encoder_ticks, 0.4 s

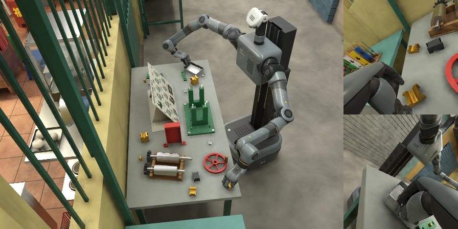R joints 57 89 -100 64 -33 104 23, 366 -465 24, -17 27 -95, -58 75 32, 0, tips 17 43 123, 24 58 124, 6 55 124, -13 52 121. L joints 22 65 -5 69 60 -60 6, 602 636 60, 1 0 -100, -96 -26 -1, 48, tips 17 -14 123, 27 -79 124, 6 -79 124, -13 -40 67. Torso joints 577. Base. Camera 1110 1358 1547, -20 -65 -73, -92 38 -9
2700,3055,913,2774,1670,3235,2312,0,17,43,123,24,58,124,6,55,124,-13,52,121,2294,2789,1991,2835,2728,1368,2112,48,17,-14,123,27,-79,124,6,-79,124,-13,-40,67,577,0,0,2048

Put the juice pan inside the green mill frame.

2698,3052,913,2771,1671,3235,2310,3,17,39,123,25,61,125,6,58,125,-13,55,121,2294,2789,1991,2836,2728,1367,2112,49,17,-14,124,26,-79,124,6,-79,124,-13,-40,66,577,0,0,2048
